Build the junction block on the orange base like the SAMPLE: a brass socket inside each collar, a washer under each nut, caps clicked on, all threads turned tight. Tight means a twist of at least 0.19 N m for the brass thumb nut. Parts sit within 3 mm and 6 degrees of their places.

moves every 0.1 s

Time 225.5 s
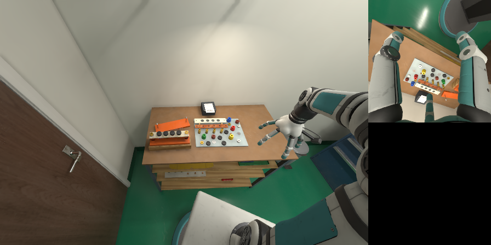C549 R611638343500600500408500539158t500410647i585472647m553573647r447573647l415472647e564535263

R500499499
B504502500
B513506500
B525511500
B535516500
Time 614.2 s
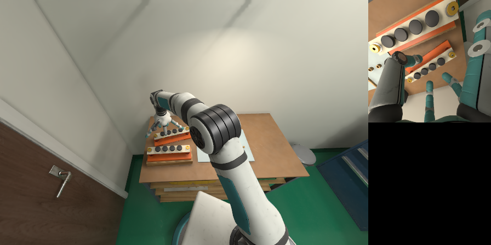C549 R468669382500600500472500596060t500462647i613463629m522531646r478531647l389464631e517565302

R506499490
R503502495
hold
hold
hold
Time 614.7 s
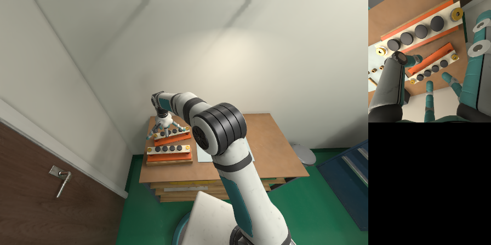C549 R469669379500600500472500596060t500462647i613463629m522530646r478531647l389464631e519563301

hold
hold
hold
hold
hold
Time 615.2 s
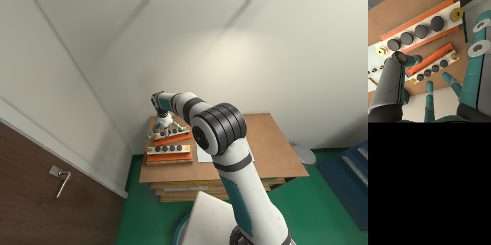C549 R469669380500600500472500596060t500462647i613463629m522530646r478531647l389464631e518563301

hold
hold
hold
hold
hold
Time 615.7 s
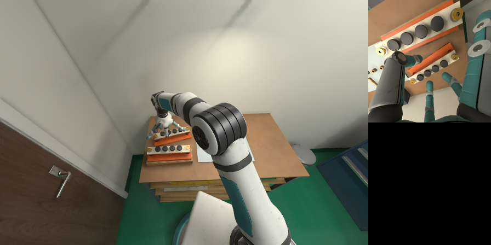C549 R469669380500600500472500596060t500462647i613463629m522530646r478531647l389464631e518563301

done
